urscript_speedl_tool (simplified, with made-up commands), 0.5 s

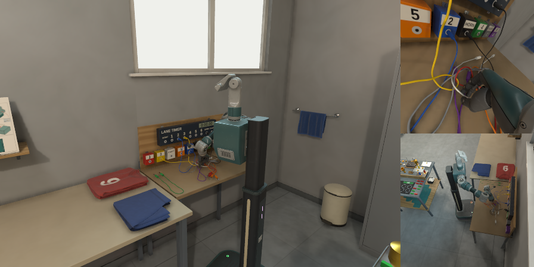R 3 727 1730, -16 99 6, 36 0 93, 3, tips 15 36 124, 24 54 126, 6 54 125, -10 40 66, -21 39 59. Base. Camera 1556, 0 26 96, 100 0 0

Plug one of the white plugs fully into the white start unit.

speedl(in_tool([0.000, 0.000, 0.000, 0.00, 0.00, 0.00]), a=5)
rq_move(255)
set_thumb([0.000, 0.010, -0.002])
set_index([-0.001, -0.008, -0.003])
set_middle([0.000, -0.007, -0.002])
set_ring([0.000, 0.000, 0.000])
set_little([0.000, 0.000, 0.000])
set_base([0.000, 0.000, 0.000])
